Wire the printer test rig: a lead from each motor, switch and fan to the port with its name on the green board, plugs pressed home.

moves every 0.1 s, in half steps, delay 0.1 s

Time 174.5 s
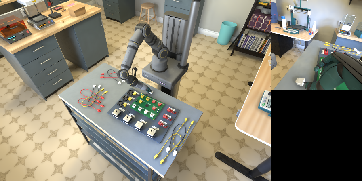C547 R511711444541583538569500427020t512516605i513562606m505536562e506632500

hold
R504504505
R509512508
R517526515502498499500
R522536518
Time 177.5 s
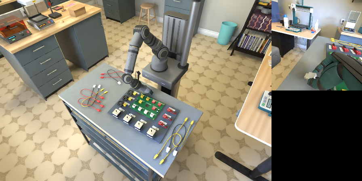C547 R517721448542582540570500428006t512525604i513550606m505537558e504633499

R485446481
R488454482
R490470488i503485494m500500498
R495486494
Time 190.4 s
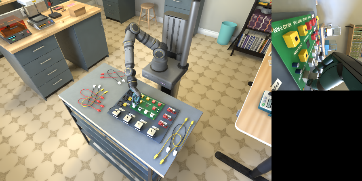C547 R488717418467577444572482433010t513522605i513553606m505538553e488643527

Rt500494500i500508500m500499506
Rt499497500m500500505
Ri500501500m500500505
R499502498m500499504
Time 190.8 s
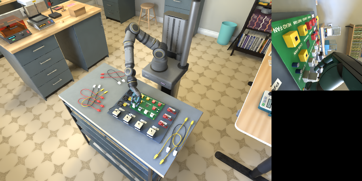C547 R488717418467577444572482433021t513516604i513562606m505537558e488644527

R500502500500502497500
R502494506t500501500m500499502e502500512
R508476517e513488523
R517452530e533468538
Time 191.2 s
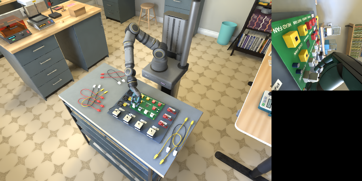C547 R488717418468577445571481432020t513516604i513561605m505536562e488644527

R526434538e555450543
R529426530505502496500e577434525
R530428509510506490500e592424493
R530438473518510481500e596422443
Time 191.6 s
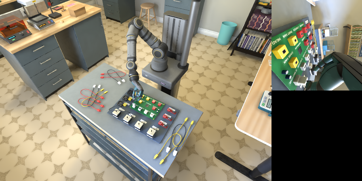C547 R492707424468577445571481432019t513517604i513561605m505537562e496636534

R529448443523514471500e590436407
R527460422525516467500e564460395
R528470413524518466500e535486403
R528484411524520466500e501508412
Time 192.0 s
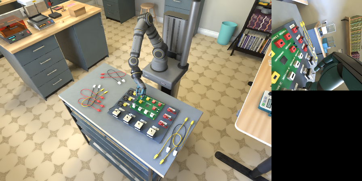C547 R497698417476588458563481424019t513517604i513562605m505537562e512624521

R528496411522522464500e485522414
R530508407520522464500e478530412
R532512402517524463500
R536514394514526463500
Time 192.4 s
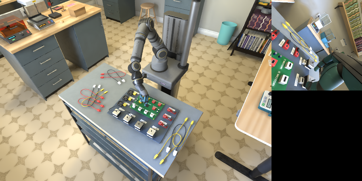C547 R503697402492596473548480415019t513517604i513562605m505537562e511627505

R537516390512530464500
R540518383509532467500
R543518381506534469500
R545518377501536473500
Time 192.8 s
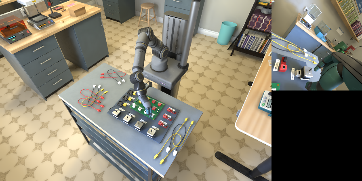C547 R510699383510598482528480406019t513517604i513562605m505537562e510635488

R545518377498538478500
R545520377497540484500
R543518381497538487500
R539514402495532491500
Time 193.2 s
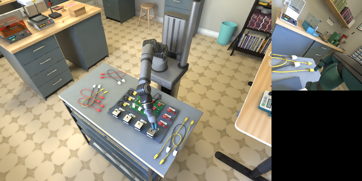C547 R518702361519596480504479402019t513517604i513562605m505537562e518646471

R529512428495524494500
R514508460
R505504483
hold
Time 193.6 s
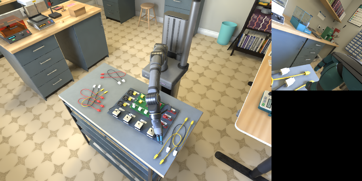C547 R524704346520595476488478403019t513517604i513562605m505537562e527660461

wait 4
R497500503
hold
hold
hold
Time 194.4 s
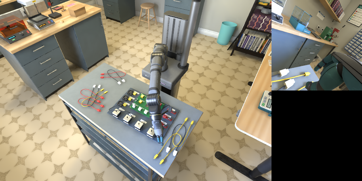C547 R524704346520595475487477404019t513517604i513562605m505537562e527660461

R489498509502506499500
R477498519504514499500
R460496533507524497500
R445496547509532495500
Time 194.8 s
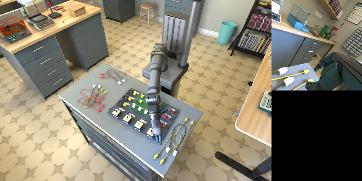C547 R521704348519595475480479404019t513517604i513562605m505537562e527656462

R436496554509538492500
R431496558510540490500
R431496558507540487500
R431496558507540484500
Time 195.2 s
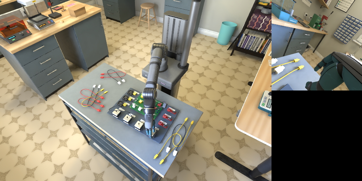C547 R511704357519595476460485410019t513517604i513562605m505537562e528648467

R431496558505538483500
R431498555503538482500
R433498554501538482500
R439498552499536480500
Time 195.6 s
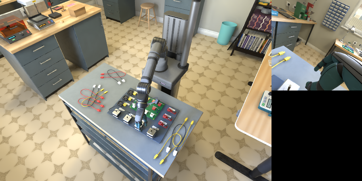C547 R499703366523593473439493421019t513517604i513562605m505537562e528642472

R451498542497528484500
R465498530498520488500
R480500516
R491498508500504497500
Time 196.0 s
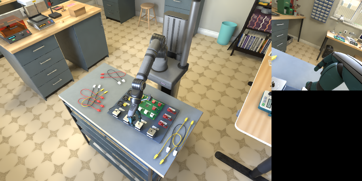C547 R491703373527591468426498433019t513517604i513562605m505537562e527638476

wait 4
R500500500
hold
hold
hold
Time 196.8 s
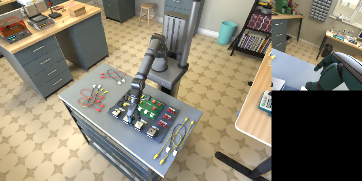C547 R491703374527591468425499433019t513517604i513562605m505537562e527638476

B500501500
B500509500
B500523500
B500539499
B500551499
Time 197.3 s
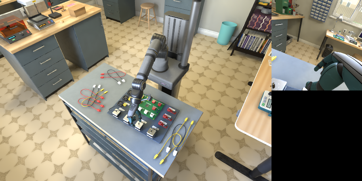C547 R493703372528590467425499433019t513517604i513562605m505537562e530638473

R503500497 B500558499
B500559499
B501554499
B501543500
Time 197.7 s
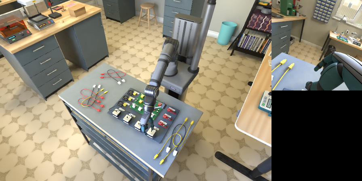C547 R513703356527591468425499434019t513517604i513562605m505537562e551638456

B500527500
hold
hold
R497498503
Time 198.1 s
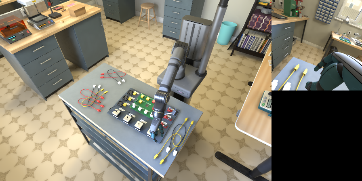C547 R520703350527591468425499434019t513517604i513562605m505537562e557638452

hold
hold
hold
R500500503496504495500
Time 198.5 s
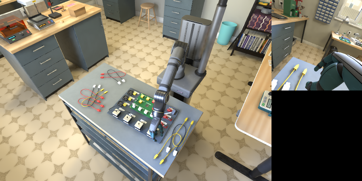C547 R520703350527591468425499434019t513517604i513562605m505537562e557638452

R504500505491510492500i500499500
R511502507484518487500t500507499i500492499m500500499
R515504509477526485500t500501500i500498500m500500501
R516506510473530483500t500504500i500496500m500500501
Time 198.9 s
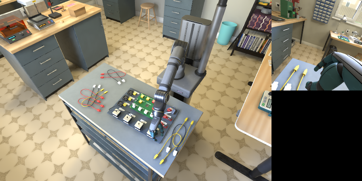C547 R521703350529588462422499438018t513518604i513560605m505537562e557636453

R517506512472532481500t501513497i502487496m500500499
R519506510471532483500t500500501i500499500m499500500
R520506509472534484500t501508498i501491498m500500498
R522506511471534487500t499494502i498508502m500500501
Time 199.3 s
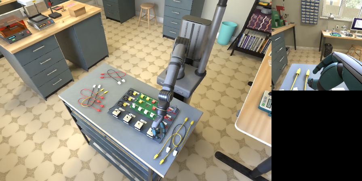C547 R524704351529577443411499454004t513527603i514550603m505537562e560633456

R523506510473536489500i499506501
R522508511474536493500
R526508510475538495500
R526508510476540496500
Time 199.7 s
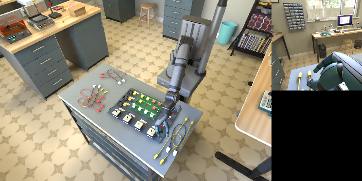C547 R528705352518562423403499477013t512521605i513557605m505537562e568633456

R528506509480542498500
R528506509484544500500
R530506509487546500500
R530506509490546500500
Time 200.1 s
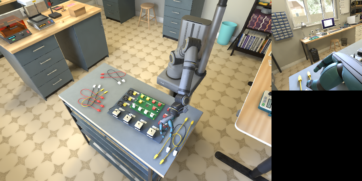C547 R532706354500553415400499499014t512521605i513558605m505537562e575635454

R532508508494546499500
R531512506500546500500
R529522504502546499500
R524538501503542497500
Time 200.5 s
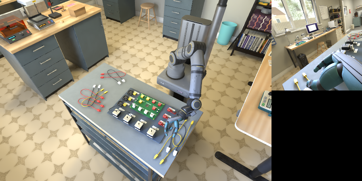C547 R537707355476549416404500527014t512521605i513558605m505537562e581639451

R519550498503536497500
R508552494503524497500
R500542490
R494524492500504500500
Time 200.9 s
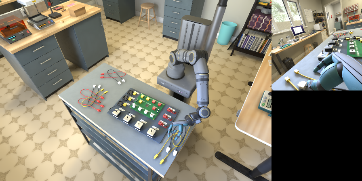C547 R541715355459551425412500548014t512521605i513558605m505537562e583649443

R497510497
hold
hold
hold
